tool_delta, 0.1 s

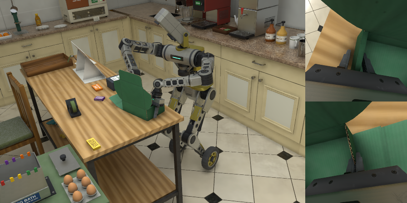R -233 957 1817, -25 94 -25, -71 0 70, 2. L -78 961 1643, -26 94 -24, -70 -1 71, 33. Base. Camera 1781, -4 46 88, 100 8 0

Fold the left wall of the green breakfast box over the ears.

R497500508500499500498 L501499502502503500507 B500500500
